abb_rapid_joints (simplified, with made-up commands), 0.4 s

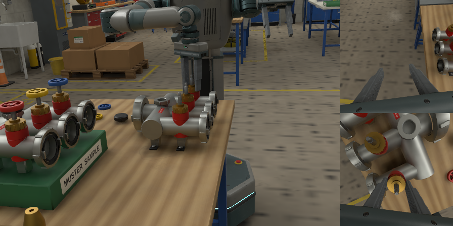R joints 89 19 -87 88 -91 93 112, 641 -49 141, 0 0 -100, -69 -72 0, 49. L joints 122 58 -104 133 74 -79 -102, 584 278 312, 61 1 -79, 3 -100 0, 70. Torso joints 692. Base. Camera 1989 -26 513, -94 -8 -33, -6 100 -6
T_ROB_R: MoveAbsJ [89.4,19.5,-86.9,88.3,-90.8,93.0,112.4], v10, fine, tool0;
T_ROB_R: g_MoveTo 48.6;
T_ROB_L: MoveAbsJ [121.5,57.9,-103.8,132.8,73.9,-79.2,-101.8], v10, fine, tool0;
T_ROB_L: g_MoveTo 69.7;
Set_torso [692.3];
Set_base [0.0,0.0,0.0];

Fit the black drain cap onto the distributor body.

T_ROB_R: MoveAbsJ [89.4,19.5,-86.9,88.3,-90.7,93.1,112.9], v10, fine, tool0;
T_ROB_R: g_MoveTo 64.6;
